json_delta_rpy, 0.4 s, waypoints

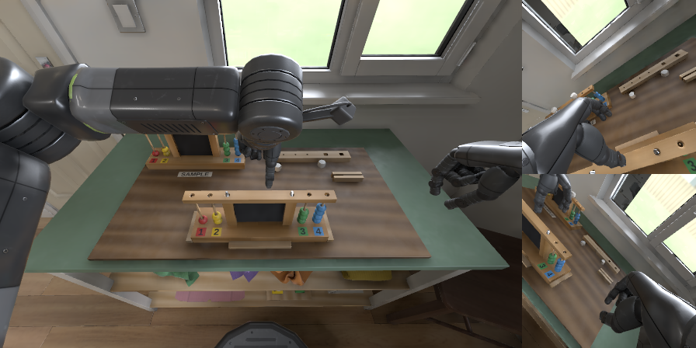R 359 -329 224, 0 0 -100, 96 27 1, 5, tips 15 32 125, 16 61 125, 6 44 74, -10 40 66, -21 39 60. L 457 -12 201, -1 0 -100, -99 -15 1, 71, tips 15 -3 126, 24 -89 126, 6 -89 125, -10 -40 66, -21 -39 60. Base. Head 0 37. Camera 157 -2 490, 69 0 -72, 0 -100 0

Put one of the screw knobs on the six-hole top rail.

{"right": {"position": {"x": 0.3, "y": -0.3, "z": -0.2}, "thumb": {"thumb_x": -0.1, "thumb_y": 0.1, "thumb_z": 0.0}, "index": {"index_x": -0.7, "index_y": 0.5, "index_z": 0.4}, "middle": {"middle_x": -0.1, "middle_y": 0.0, "middle_z": -0.3}, "ring": {"ring_x": 0.0, "ring_y": 0.0, "ring_z": 0.1}, "little": {"little_x": 0.7, "little_y": 0.0, "little_z": -0.5}}, "left": {"position": {"x": 85.1, "y": -23.7, "z": -40.4}, "rotation": {"roll": 0.1, "pitch": -0.5, "yaw": 17.2}, "grip": 0.49, "thumb": {"thumb_x": 0.0, "thumb_y": -11.9, "thumb_z": -1.7}, "index": {"index_x": 0.0, "index_y": 12.0, "index_z": 0.0}, "middle": {"middle_x": 0.0, "middle_y": 12.6, "middle_z": 0.1}, "ring": {"ring_x": 0.0, "ring_y": 0.5, "ring_z": -0.3}, "little": {"little_x": 0.1, "little_y": -0.2, "little_z": -0.3}}, "base": {"forward": 0.1, "left": -0.1, "turn_left": 0.0}}
